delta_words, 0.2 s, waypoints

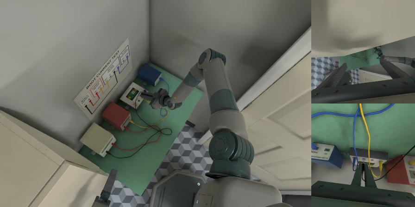R -47 1235 569, -70 57 43, -53 -1 -84, 11. L -153 831 9, 8 76 64, 37 -62 69, 128. Base. Camera 1311, 2 92 38, 100 -3 0

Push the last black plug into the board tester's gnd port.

R down 6 tipright 1 close 10 L right 1 B500500500
